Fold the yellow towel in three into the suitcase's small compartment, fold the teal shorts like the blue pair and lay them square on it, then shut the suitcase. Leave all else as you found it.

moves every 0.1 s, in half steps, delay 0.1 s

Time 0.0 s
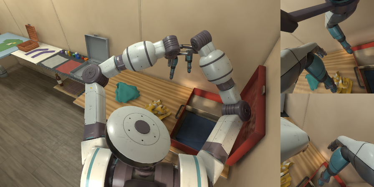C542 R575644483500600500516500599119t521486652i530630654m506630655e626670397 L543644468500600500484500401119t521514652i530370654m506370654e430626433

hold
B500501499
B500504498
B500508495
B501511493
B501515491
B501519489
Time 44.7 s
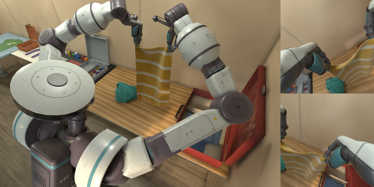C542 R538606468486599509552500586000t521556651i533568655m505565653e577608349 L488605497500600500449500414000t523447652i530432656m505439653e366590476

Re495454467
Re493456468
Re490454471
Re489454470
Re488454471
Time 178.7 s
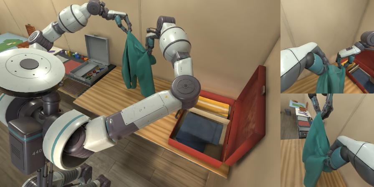C542 R508627502483598495471500596000t521551651i525571654m505565652e540609374 L474597519545582464428509431000t511442649i528437653m504427655e326603509

hold
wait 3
L500498500
R496504501t505527488i504477491m501494497 L500496500
R491506502500500503500t503513496i504486496m501500500
R491508502498500504500t500495501i502501499m501508502e499496501 L500494500
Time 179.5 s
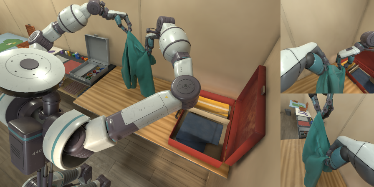C542 R507628502482598495471500596000t523551652i532570655m505565652e540609374 L474597519545582464428509431000t511442649i528437653m504427655e326603509

R493506504498500504500t499494502i498501500m500506503e499498501 L500494500
R493504504500500506500t499490502i499504500m500509502 L499494499
R494506502500500506500i499502500m500504501 L499496499
R497506503498500504500t500494500i500505500m500505500 L500494500
R496508504498500504500t500500499i500501500m500500499 L500492500
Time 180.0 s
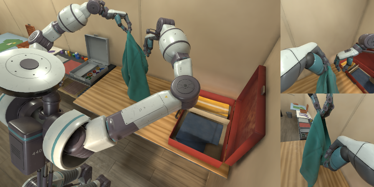C542 R505629503478597493471500596014t521540654i529574654m506575655e540610375 L474596519545582464428509431000t511442649i528437653m504427655e327603509

R494508505498500504500t500498499i500503500m500502499 L499492501
R494508502498500504500t500499500i500501500m500501500 L499494501
R494506502498500504500t500496500i500505500m500505500 L500494500
R496506504500500506500t500498500i500502500m500503500 L500494497
R496506504500500506500t500495500i500505500m500505500 L499494499
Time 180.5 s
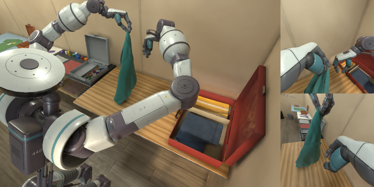C542 R503631504474596492471500596021t521537653i529579655m506579654e540612376 L474594519545581464428509431000t511442649i528437653m504427655e327602508

R496508504498500504500t500493500i500507500m500507500 L500494500
Rt500490500i500510500m500509500 L500494500
Rt500490500i500510500m500510500
Rm500506500
hold
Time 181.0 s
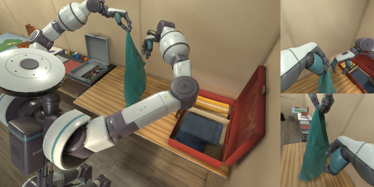C542 R503632505472596491471500596045t521525653i530591655m506591654e540612377 L474593519545581464428509431000t511442649i528437653m504427655e327602508

hold
hold
hold
hold
hold
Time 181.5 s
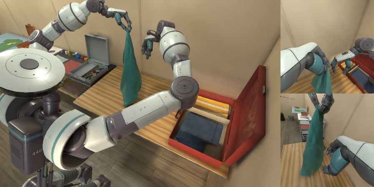C542 R503632505472596491471500596047t521524653i530592655m506591654e540612377 L474593519545581464428509431000t511442649i528437653m504427655e327602508

hold
hold
hold
hold
hold
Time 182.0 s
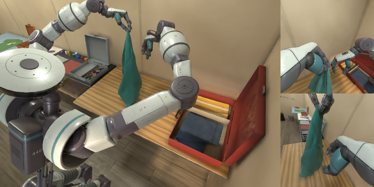C542 R503632505472596491471500596047t521524653i530592655m506591654e540612377 L474593519545581464428509431000t511442649i528437653m504427655e327602508

hold
hold
hold
hold
hold
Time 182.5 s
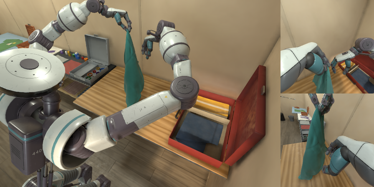C542 R503632505472596491471500596047t521524653i530592655m506591654e540612377 L474593519545581464428509431000t511442649i528437653m504427655e327602508

hold
hold
hold
hold
hold
